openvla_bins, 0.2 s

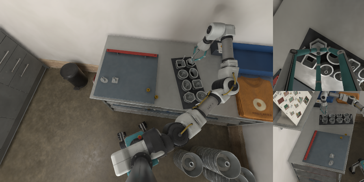R 480 -268 983, 1 36 93, 10 93 -35, 13, tips 0 -13 199, 11 6 200, -11 6 199. Base. Camera 912, -1 -36 -93

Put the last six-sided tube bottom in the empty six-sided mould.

128 130 134 128 128 128 0 128 128 128 128 128 128 128 128 128 128 128 128
